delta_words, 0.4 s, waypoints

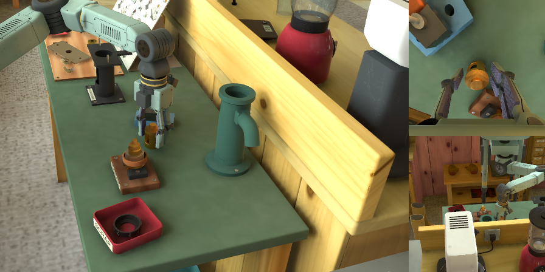R -80 684 1044, 0 100 0, 81 0 -58, 57. Camera 718, 4 54 84, 100 -8 0

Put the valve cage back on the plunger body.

R down 1 tipaway 0 close 29
